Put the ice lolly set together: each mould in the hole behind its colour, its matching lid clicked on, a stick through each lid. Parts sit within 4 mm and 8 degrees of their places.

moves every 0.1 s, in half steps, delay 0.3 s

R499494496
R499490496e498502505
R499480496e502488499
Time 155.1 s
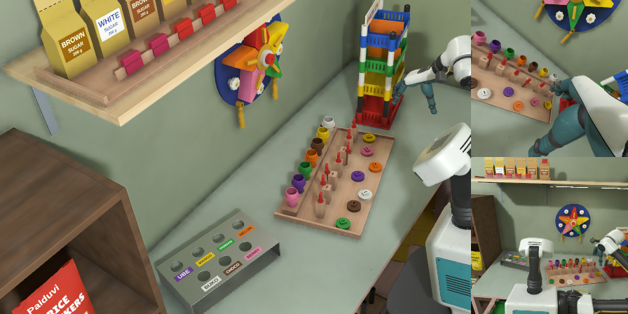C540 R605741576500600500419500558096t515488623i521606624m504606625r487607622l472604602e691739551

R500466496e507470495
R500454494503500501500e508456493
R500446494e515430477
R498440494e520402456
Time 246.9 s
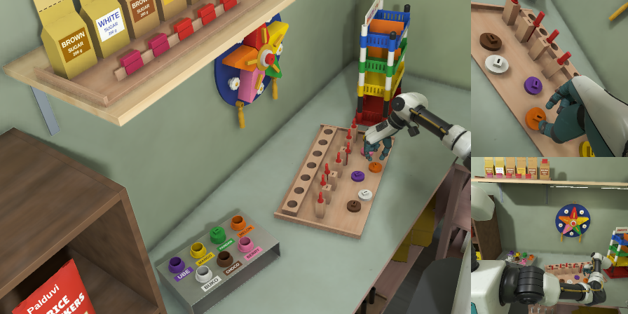C540 R584802589500600500400500501011t515528624i515566625m507543574r490540566l478539560e639749518

R500508496
hold
hold
Rt501504500i500498500l501500499
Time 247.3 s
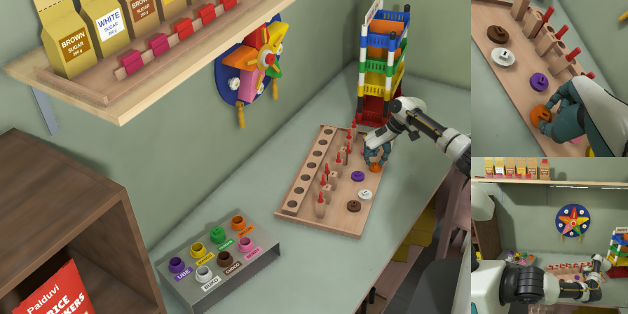C540 R584807589500600500400500496011t515528624i515566625m507543574r490540566l478539560e635751518

Rt501508498i501494499m500500498r500500498l501501498
Rt501513496i501489497m500500497r500500497l501500497
Rt501511497i501490497m500500497l501500497
Rm500500497r500500497l501500497
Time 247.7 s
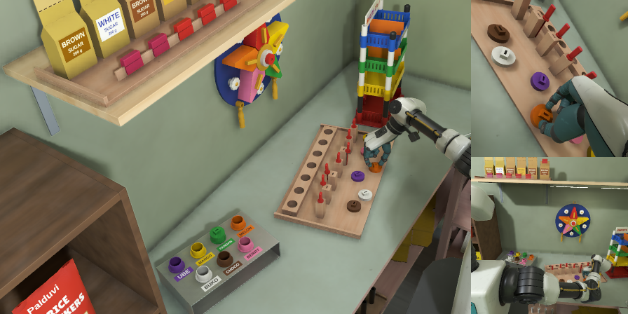C540 R584808589500600500400500496009t515530624i516565625m507543574r490540566l479539559e635751518

Rm500500497r500500497
Rt501507498i501492498m500500497l500500498
Rt501508498m500500497r500501497l500500498
R500482496m500500497l500500498
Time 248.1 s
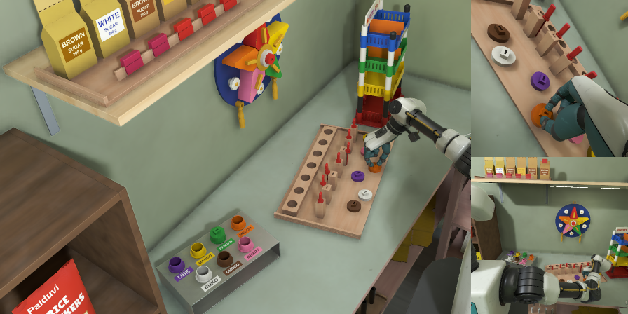C540 R584808589500600500400500496001t515536623i516561624m507543570r490540562l479539556e635751518

R500458496i501492498m500500497r500501497l500501498
R490432491500506500500
R471416479500514500500t501509497i502490497m500501498r500501498l500501499
R449418466501518502500
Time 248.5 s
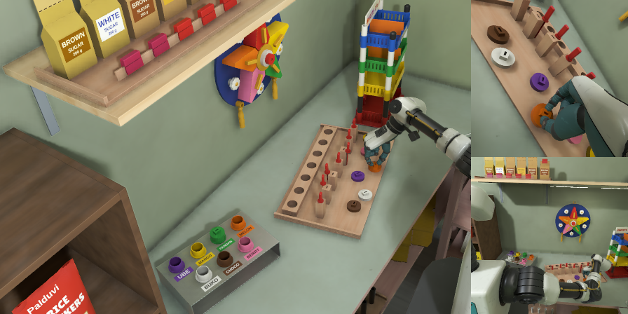C540 R584806589500600500400500496001t515536623i516560624m507543566r490541559l479539553e635751518

R430428455501520502500
R419444449500520500500m500501499r500501499l500501499
R410454446500520500500
R408462447500520500500
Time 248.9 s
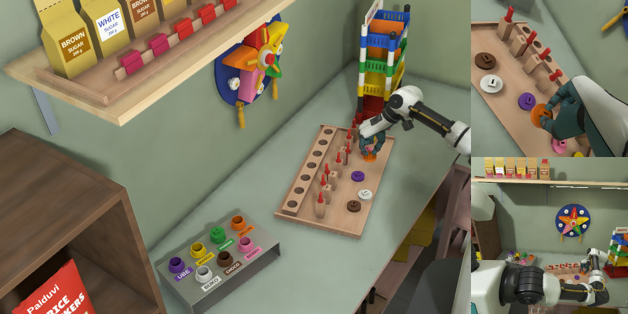C540 R577790584500600501400500506001t515536623i516560624m507544564r490542557l478541552e643747518

R407468445500520500500
R406470443500520500500
R406474443500520500500
R406476441500520500500
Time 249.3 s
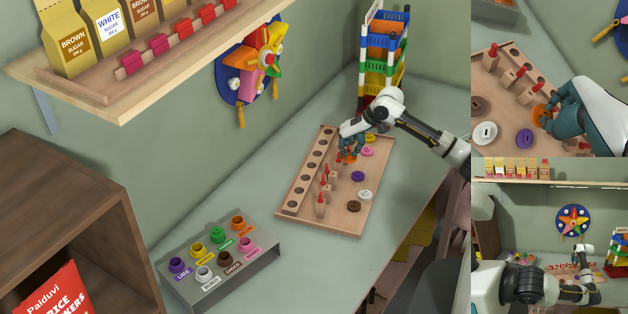C540 R558781573500600501402500521002t515536623i516560625m507545563r490543556l478541551e637754515

R406480443500520500500
R406482443500520500500
R406484441500520500500
R406486441502520499500
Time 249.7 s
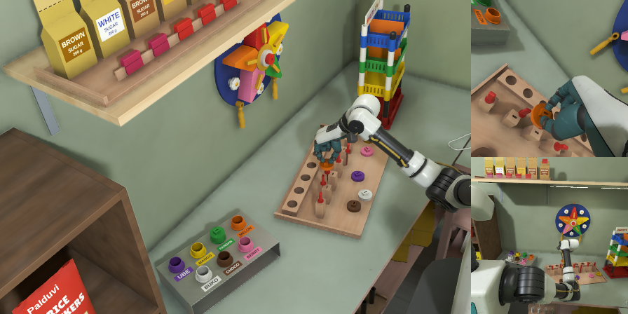C540 R537776562500600500406500535002t515536623i516560625m507545563r490543556l478541551e615765508

R406488441502522499500
R406490443502522499500
R406492443502520499500
R406496443500520500500
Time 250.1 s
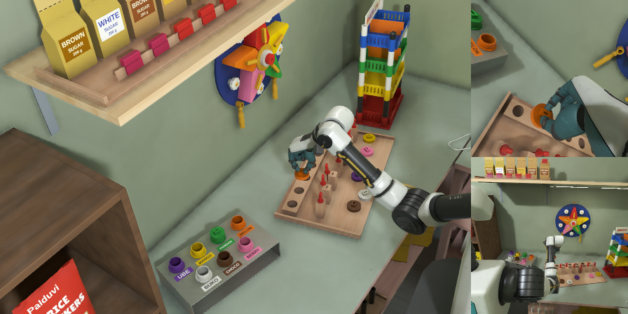C540 R517774550500600500413500549002t515536623i516560625m507545563r490543556l478541551e589768494

R406500443500520500500
R406504441503520501500
R406506443503520501500
R412512445500520500500
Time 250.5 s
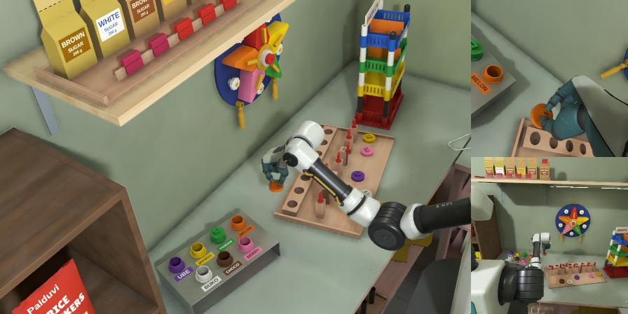C540 R497773538500600499421501561002t515536623i516560625m507545563r490543556l478541551e570763479

R420518451500518500500
R436528460501516502500
R453536471501512502500
R474532482501508502500
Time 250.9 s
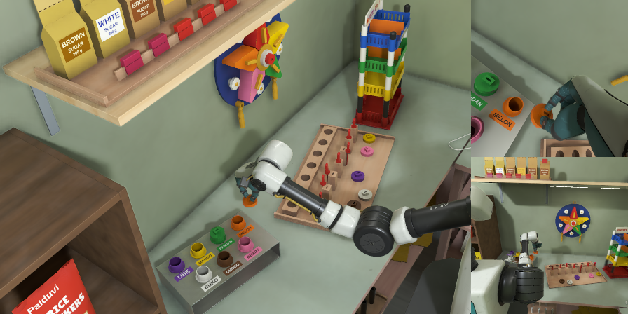C540 R477776527501600500431501572002t515536623i516560625m507545563r490543556l478541551e557754468

R490514491
hold
hold
hold
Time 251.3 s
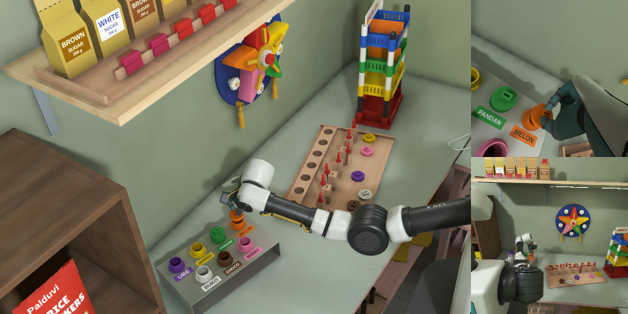C540 R468783522500600500437500577002t515536623i516560625m507545563r490543556l478541551e553748464

R503506497503502501500
R505516496
R505518496503502501500
R503510497
R501510497
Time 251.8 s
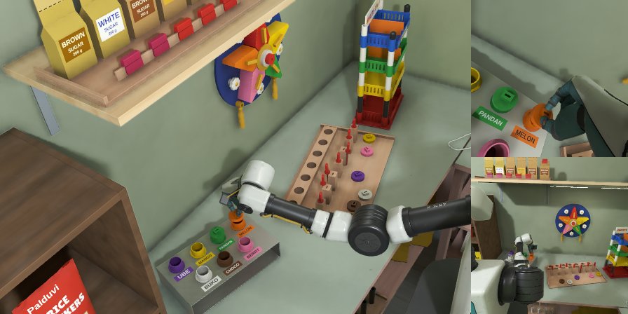C540 R468784522499600501437499578002t515536623i516560625m507545563r490543556l478541551e553749464

R501510497
hold
hold
hold
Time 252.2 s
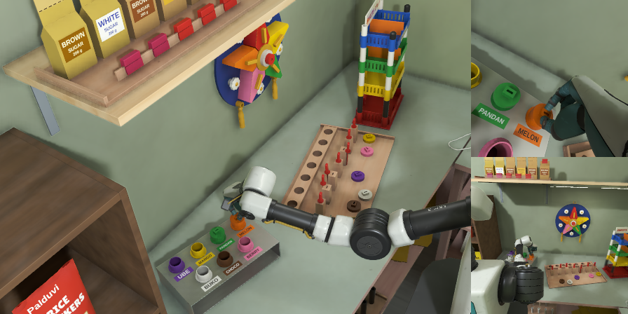C540 R469787521499600502438498578002t515536623i516560625m507545563r490543556l478541551e554751463

R501502497
R501506497
R501510497
R501514497
R501520497
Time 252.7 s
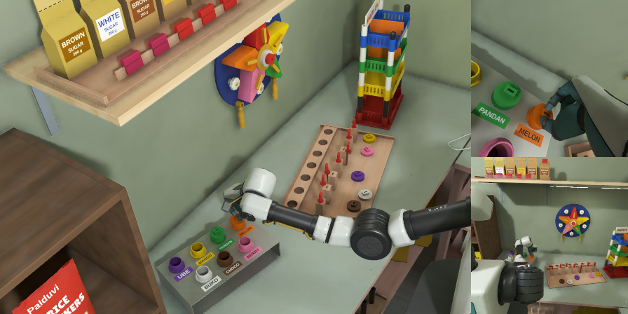C540 R469788521499600502438498578002t515536623i516560624m507545563r490543556l478541551e554751463

R501524497
R503528497
R501532497
R501538497
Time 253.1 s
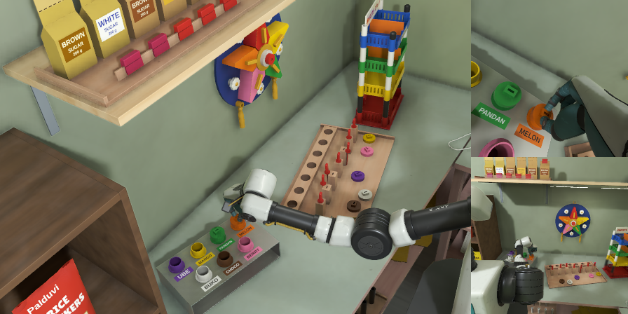C540 R468789521498600502438497578002t515536623i516560624m507545563r490543556l478541551e554751463

R503542497
R496502501500500500500
hold
hold
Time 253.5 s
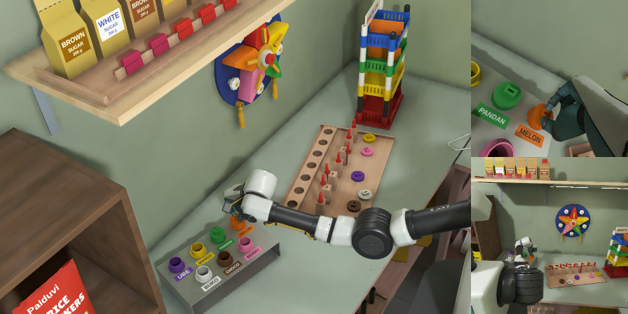C540 R468789521497600502438496578002t515536623i516560624m507545563r490543556l478541551e554751464

Rt501511497i500493498
hold
Ri501493498
Rt501509498i501494498
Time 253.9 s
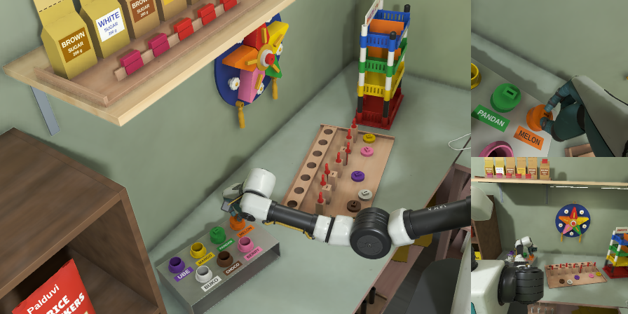C540 R468789522497600502438497578002t515534623i516558624m507545563r490543556l478541551e554751463

R499502498t500503499i500498499
R499500498t500499500i500501500
R499498498t500497500i500503500
R501492497t500497500i500503500
R501474497i500502500
R504452499
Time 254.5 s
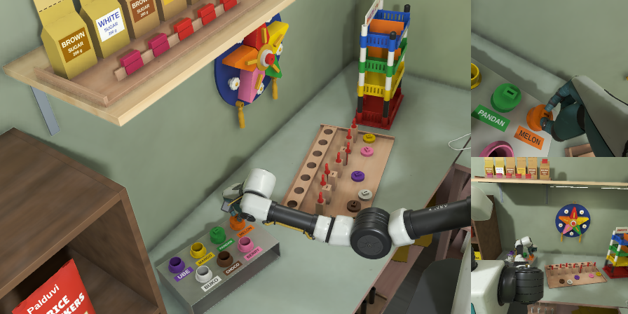C540 R468788522497600502438497578004t515534623i516560624m507545563r490543556l478541551e554751463

R528438513500504500500t500498500i499501500m500500502r500498502l501499502
R561438531499508498500t500497501i499502501m500498507r500498506l501497503
R585452545499510498500i499503501r500500505l501498505
R594468553500510500500t501498501m499500503r500500503l500499503
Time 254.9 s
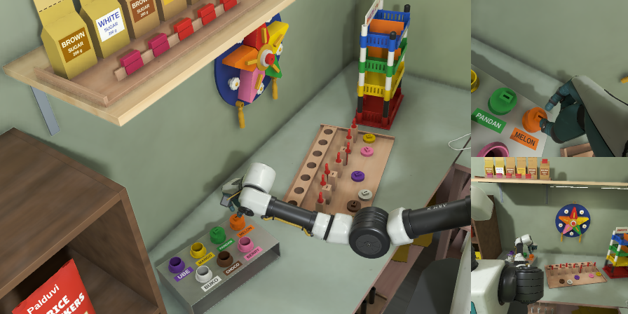C540 R468782522497600502438497578008t515531623i516562624m507545563r490543556l478541551e553750463

R599482553499512498500i500501500m499499504r500500502l500500502
R599486553499512498500r500500502l500500502
R597490554499510498500t500499500r500500502
R597494554499510498500m500501502r500500502l500500502
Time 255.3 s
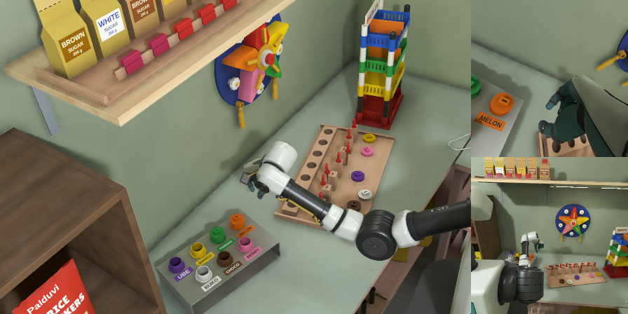C540 R486774533498600502444497583012t515528624i515566625m506544569r490541562l479539556e559757467

R599498555499512498500r500500502
R599502555499512498500l501500502
R597504554499510498500m500501501r500499501
R597506554500510500500r500499501
